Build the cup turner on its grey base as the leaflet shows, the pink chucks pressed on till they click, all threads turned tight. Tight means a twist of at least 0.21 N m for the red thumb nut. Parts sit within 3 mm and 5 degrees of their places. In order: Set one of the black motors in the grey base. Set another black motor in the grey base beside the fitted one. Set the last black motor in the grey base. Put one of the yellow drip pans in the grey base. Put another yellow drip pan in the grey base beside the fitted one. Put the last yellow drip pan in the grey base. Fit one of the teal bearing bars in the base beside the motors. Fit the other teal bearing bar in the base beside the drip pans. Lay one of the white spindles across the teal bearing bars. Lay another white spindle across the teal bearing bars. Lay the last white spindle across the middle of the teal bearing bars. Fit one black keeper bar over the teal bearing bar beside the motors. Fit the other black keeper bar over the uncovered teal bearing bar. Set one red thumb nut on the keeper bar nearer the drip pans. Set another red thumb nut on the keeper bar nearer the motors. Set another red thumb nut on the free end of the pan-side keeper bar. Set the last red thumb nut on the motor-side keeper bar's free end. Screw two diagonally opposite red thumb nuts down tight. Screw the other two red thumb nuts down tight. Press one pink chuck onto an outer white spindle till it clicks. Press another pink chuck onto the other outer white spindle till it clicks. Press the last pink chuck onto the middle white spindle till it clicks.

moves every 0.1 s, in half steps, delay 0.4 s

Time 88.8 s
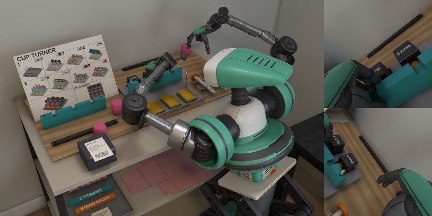C537 R547720657500600500418500557095t514492624i524602625m507602626r490540566l479540559e644706630 L494747629491599514550517415016t514469624i523439625m506438625r490457556l478458551e474711523

L500500500t500493498i500503499m500503499
Lt499500500i500500501m500501500
Lt500501500i500499500m500499500
Lt500501500i500498500m500498500
Lt500502500i500498500m500498500
Lt500502500i500497500m500497500
Lt500508500i500492500m500491500r500500503l500501501
Lt501510500i500490500m500489500r500501504l501503503
Li500492500r500503505l501502505
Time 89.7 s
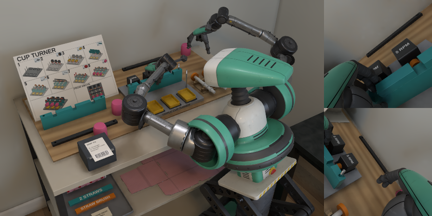C537 R547720657500600500418500557095t514492624i524602625m507602626r490540566l479540559e644706630 L494747629491599514550517415021t514472624i524436625m506436625r490457556l478458551e474712523

Lr500502505l500501503
Lt500501500i500498500m500497500r500500504l500500502
L500500500r500499503l500500502
Lr500500502
Lm500497500r500500502l500500502
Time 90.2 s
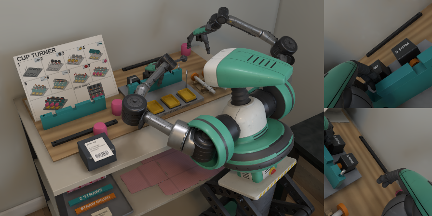C537 R547719657500600500418500557095t514492624i524602625m507602626r490540566l479540559e644706630 L494747629491599514550517415041t515482624i524426625m506426625r490460562l479461556e474712523

L500484500r500501501
L500456500m500497501l501500502
L497426499m500500501e510464501
L492408495498498501500e513458502
L473414481m500502500e503462486
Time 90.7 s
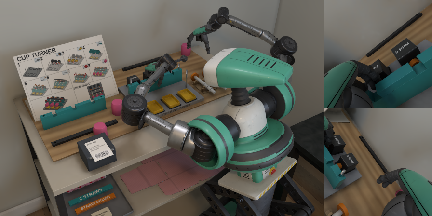C537 R547720657500600500418500557095t514492624i524602625m507602626r490540566l479540559e644706630 L494747629491599514550517415043t515482624i524425625m506424625r490459566l478461558e474711523

L438442463498500504500e485480460
L406470449497500507500
L394492440498498508500
L392506437496498509500
L392508437496498509500e474516429
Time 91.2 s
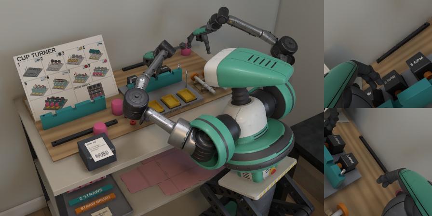C537 R547720657500600500418500557095t514492624i524602625m507602626r490540566l479540559e644706630 L489729626490599513551517415043t515482624i524425625m506424626r490460566l479461560e475704520

L390508438496498509500e479514431
L392510437496498509500e483516433
L392512437495498508500e486520438
L390508438497498507500e490514445
L390508438498498508500
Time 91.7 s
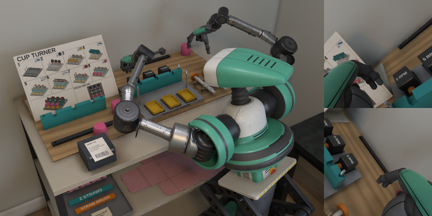C537 R547719657500600500418500557095t514492624i524602625m507602626r490540566l479540559e644706630 L458729609481598511550519416043t515482624i524425625m506424626r490460566l479461560e468707503

L390506438496498509500
L392508437496500509500
L392508437496498509500
L393510438498498508500e500506469
L393510438498498508500
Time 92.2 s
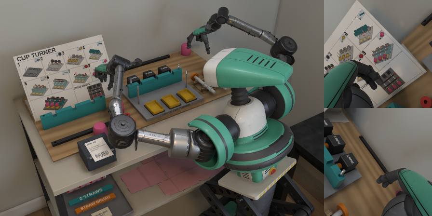C537 R547720657500600500417500557095t514492624i524602625m507602626r490540566l479540559e644706630 L433731595475597508550519416043t515482624i524425625m506424626r490460566l479461560e465712489

L410516447497500507500
L442536465498500504500
L473534486499500503500
L492520495
L500502500
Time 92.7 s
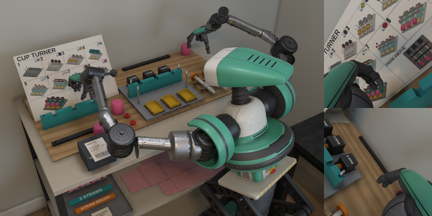C537 R547719657500600501418500557095t514492624i524602625m507602626r490540566l479540559e644706630 L406734580469595505550520416043t515482624i524425625m506424626r490460566l479461560e465714482

hold
hold
L500520500t500497500i500503500m500504500
L501540502499498503500t500495500i500505500m500506500
L500554500t500495500i500505500m500506500
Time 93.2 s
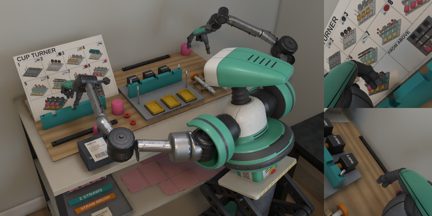C537 R547719657500600500418500557095t514492624i524602625m507602626r490540566l479540559e644706630 L403738578468595505549521416043t515482624i524425625m506424626r490460566l479461560e465716481

L501550502t500495500i500505500m500506500
L500544500t500496500i500505500m500506500
L500534500t500496500i500505500m500506500
L500520500t500495500i500505500m500506500
Lt500495500i500505500m500501499
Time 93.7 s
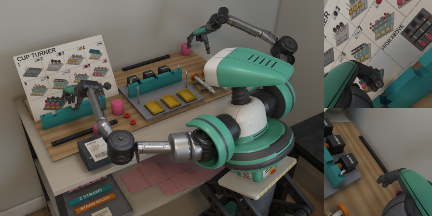C537 R547720657500600500417500557095t514492624i524602625m507602626r490540566l479540559e644706630 L403748578467594504550521416031t515477624i524430625m506432626r490460566l479461560e465719479

Lt500495500i500505500m500500499
Lt500500499i500506500
Lt500497499i500502499m500502499
Lt500492498i499504498m500505499r500500499l500500499
Lt501485497i499505498m500506498r500500497l500500497
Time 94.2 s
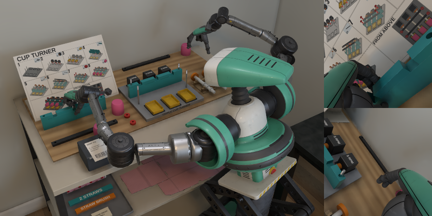C537 R547719657500600500417500557095t514492624i524602625m507602626r490540566l479540559e644706630 L402752579467594504550521416019t515471625i524438626m506436625r490460566l479461560e465721479

Lt501484496i499506498m500506498
Li499507498m499507497r500500497l501500497
L502482499i499508498r500500497
L502456499r500500497l501499498
L500424500r500500497l500500498e501472506
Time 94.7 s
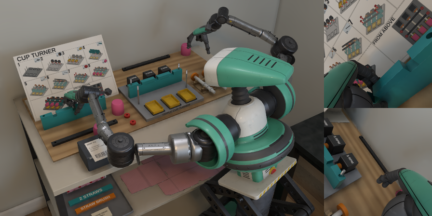C537 R547720657500600500417500557095t514492624i524602625m507602626r490540566l479540559e644706630 L402752579467594504550521416016t515469624i524439625m507437625r490460563l479461557e465721479

L502402499
L502396499500500500500r500499497l500500498
L503396501
L505400501
L512398504r499499499l500499499
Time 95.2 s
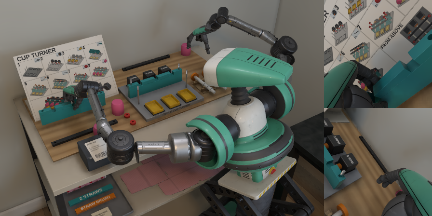C537 R547720657500600500418500557095t514492624i524602625m507602626r490540566l479540559e644706630 L402738578467594504550521416016t515469625i524439626m506438625r491460559l479461554e465717480

L536414513e505460520
L571442525
L600470535r500498499l500499499
L615490541
L616500542
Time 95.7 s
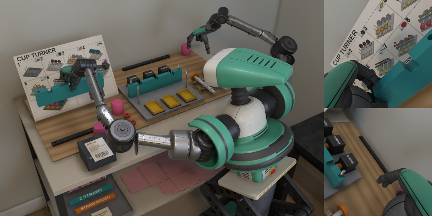C537 R547720657500600500417500557095t514492624i524602625m507602626r490540566l479540559e644706630 L407715580467594504550521416016t515469625i524439626m506438625r490459557l478459552e466708487

L616504542e504486511
L619504543e505480525
L619502543e507480531
L619504543e507484543
L616502542e511478549
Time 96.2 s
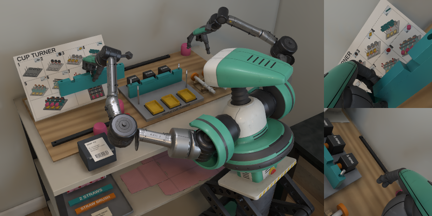C537 R547719657500600500417500557095t514492624i524602625m507602626r490540566l479540559e644706630 L435714590467594504550521416016t515469625i524439626m506438625r490457556l478458551e467705488

L619502543e514476555
L619504543e517478560
L619502543e523476566
L616504542e529476571
L616502542e533476571
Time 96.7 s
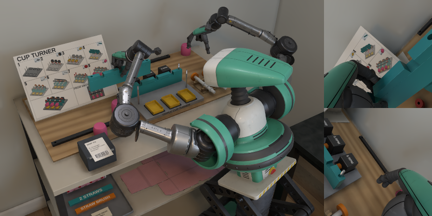C537 R547719657500600500417500557095t514492624i524602625m507602626r490540566l479540559e644706630 L462716600467594504550521416016t515469625i524439626m506438625r490457556l478458551e469700498

L616502542e541476576
L603502536e543476568
L583502530
L554500519
L526498508
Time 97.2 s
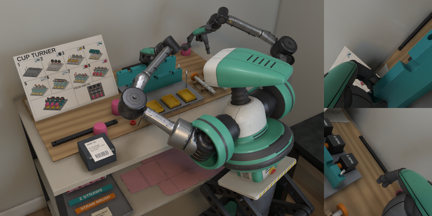C537 R547719657500600500418500557095t514492624i524602625m507602626r490540566l479540559e644706630 L491717611467594503550521416016t515469625i524439626m506438625r490457556l478458551e476695516

hold
hold
hold
L502502499499500498500
L501506497496500498500
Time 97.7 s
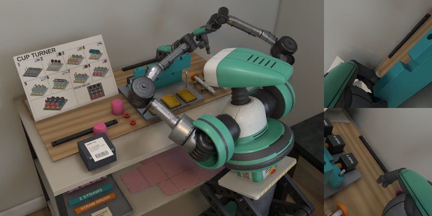C537 R547720657500600500417500557095t514492624i524602625m507602626r490540566l479540559e644706630 L503718615467594503550520416016t515469625i524439626m506438625r490457556l478458551e482692524

L499508498495500496500
L499508498
L501508497498500497500
L501510497
L502510499
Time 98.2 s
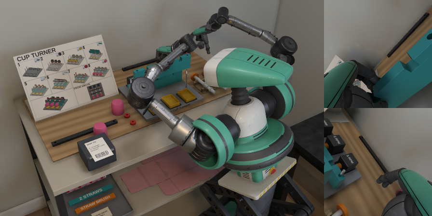C537 R547720657500600500418500557095t514492624i524602625m507602626r490540566l479540559e644706630 L503719615469595501550518415016t515469625i524439626m506438625r490457556l478458551e482693524

L502510499
hold
hold
Lt502486496i498508497m500507498
hold
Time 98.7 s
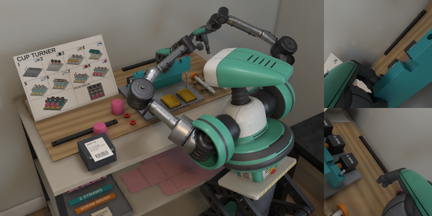C537 R547720657500600500418500557095t514492624i524602625m507602626r490540566l479540559e644706630 L503723615470595501551516415016t515469625i524439626m506438625r490457556l478458551e481694524

hold
L502510499
L502524499499502498500
L502528499
L500520500
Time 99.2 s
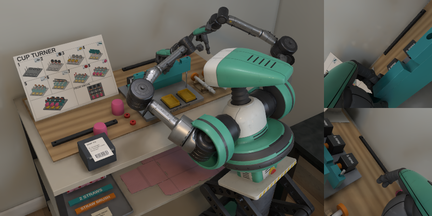C537 R547720657500600500418500557095t514492624i524602625m507602626r490540566l479540559e644706630 L503723615470595501551516415016t515470625i523440625m506439625r490457556l478458551e481695524

L502510499
hold
Lt501485495m500506497
hold
hold
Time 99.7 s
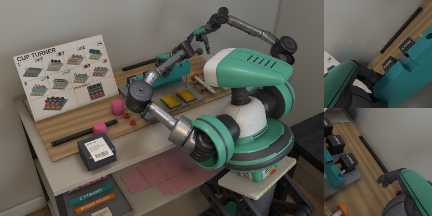C537 R547720657500600500417500557095t514492624i524602625m507602626r490540566l479540559e644706630 L503729615471596500550515415016t516470625i523440625m506439625r490457556l478458551e480697524

L500506500498500501500
L500518500497500502500e502500503
L500540500e498510504
L502554499498500501500e493516504
L502566499e491528505
L502562499e491522501
L502550499
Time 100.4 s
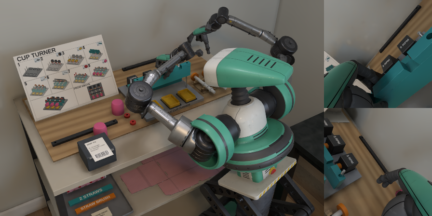C537 R547719657500600500417500557095t514492624i524602625m507602626r490540566l479540559e644706630 L503733615470595499550515414016t515470624i523440625m506439625r490457556l478458551e480698524

L502532499
L502514499
hold
hold
R517500509499510498500 L499500498t500492498i500503499m500503499
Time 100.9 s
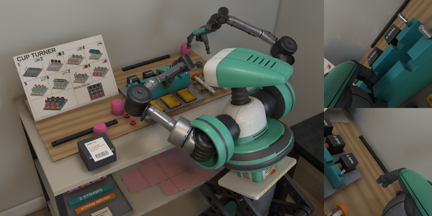C537 R547720657500600500418500557095t514492624i524602625m507602626r490540566l479540559e644706630 L503746615470595498550514414016t515470624i523440625m506439625r490457556l478458551e478703525

R536498521499520498500 Lt500501500i500501500m500501500
R561498536500534500500 Li500499500m500499500
R576498545500544500500 L500496500t500501500i500498500m500498500
R589498551500552500500 L500472500t500502500i500498500m500498500
R594498556502554499500 L500442500t500503500i500497500m500497500
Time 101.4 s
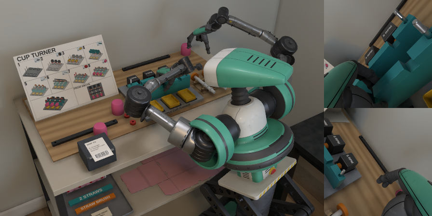C537 R549720658501600500420501560095t514492624i524602625m507602626r490540566l479540559e645707629 L503747615470595499550514414016t515470624i523439625m506439625r490457556l478458551e478704525

R592498552502552499500e535512484 L503418501500502500500t500508500i500491500m500492500r500501504l500500502
R582498547500548500500e527508486 L512410504502508499500i500490500m500491500l500501503
R563498535499538498500 L537422515502526496500t500504500r500503504l501502506
R543500525501526497500 L563446527505546492500r500501505
R523498514501512497500 L586474542505564490500r500501505l500500503e500512507
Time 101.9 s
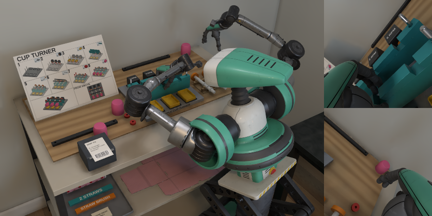C537 R569719670501600500450500587095t514492624i524602625m507602626r490540566l479540559e655711626 L503740615470595498550514414024t515474625i523436625m506435625r490457556l478458551e479700525

L597494549507574489500r500500504l500500502e499522514
R500500500500500500500 L605502551508580486500l500500502
L606504553508580486500
L605504554505580485500r500500501
L606504556502580485500
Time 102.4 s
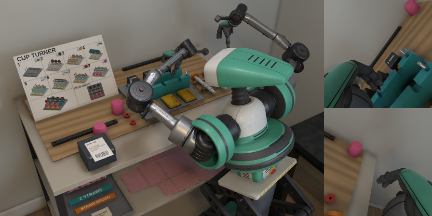C537 R582719677501600500472501596095t514492624i524602625m507602626r490540566l479540559e657712624 L517726622477597511518515403038t515480625i523427625m506427625r490460564l478460557e480699527

L606504556500580484500
L606508556498580485500e576546580
L601514556498576485500e594526579
L593522549498568485500e605506570
L566550535500548488500e575504544
